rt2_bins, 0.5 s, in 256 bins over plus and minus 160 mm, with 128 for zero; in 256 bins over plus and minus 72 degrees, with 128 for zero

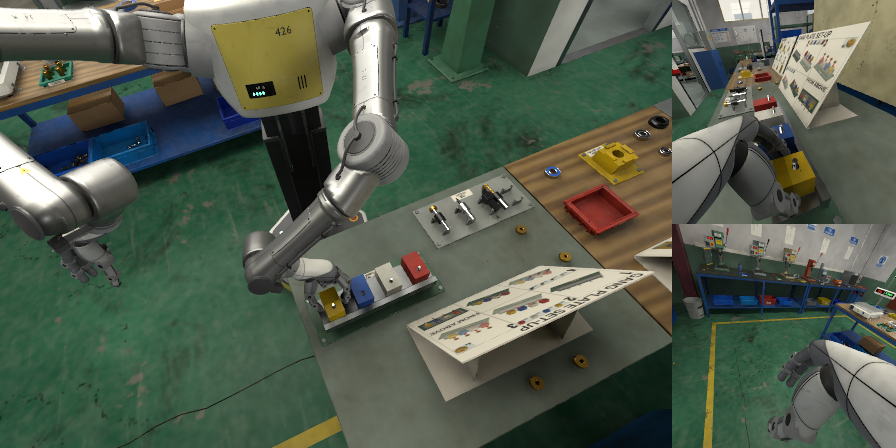R 541 -402 337, 35 -12 -93, -49 -87 -7, 51, tips 13 17 134, 26 84 135, 7 84 136, -11 43 71. L 590 18 79, 45 10 -89, 22 -97 1, 51, tips 13 -17 134, 26 -84 135, 7 -84 135, -11 -44 71. Base. Camera 886 43 880, -55 3 -84, 18 98 -9

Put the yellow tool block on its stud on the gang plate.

0 128 128 128 128 128 128 131 128 128 128 128 128 128 128 128 128 128 128 128 125 138 163 128 130 128 124 128 128 128 128 127 128 128 128 128 128 128 128 128 128 128
